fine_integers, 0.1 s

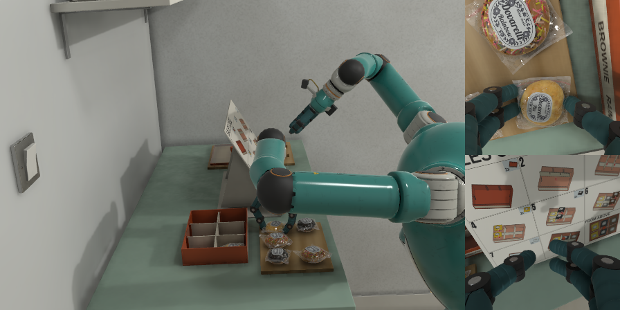R 462 -190 230, 71 -3 -71, -5 -100 -1, 15, tips 0 -16 145, 12 16 147, -12 15 147. L 476 59 27, 1 -1 -100, 100 -5 1, 47, tips 0 32 145, 12 -33 146, -12 -32 146. Base. Camera 142 1418 671, 29 -91 -30, -96 -29 -6
46216,-18988,23029,28898,-819,11964,1458,0,-1623,14504,1152,1577,14693,-1151,1513,14676,47641,5930,2723,22700,21542,-10,4750,0,3232,14513,1152,-3256,14637,-1152,-3200,14645,0,0,0

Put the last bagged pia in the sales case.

46216,-18987,23028,28911,-834,11960,1474,0,-1633,14502,1151,1588,14689,-1152,1523,14672,47637,5924,2728,22700,21539,-9,4252,0,2957,14543,1151,-3026,14665,-1152,-2954,14679,-1,1,0
